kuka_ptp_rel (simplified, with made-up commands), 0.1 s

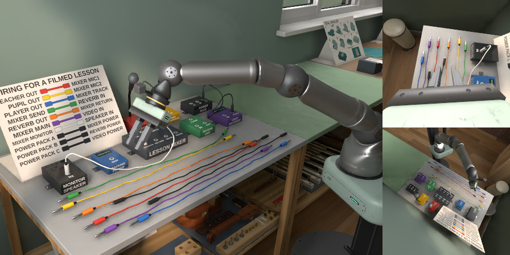R joints 0 55 -18 37 37 61 125, 846 -16 172, 53 24 -82, 57 -81 13, 24. Torso joints 329. Base. Camera 994 938 687, -28 -86 -43, -95 30 3

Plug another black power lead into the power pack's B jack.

PTP_REL {A1 0.01, A2 -1.67, A3 1.91, A4 6.54, A5 2.57, A6 -6.61, A7 -2.25}
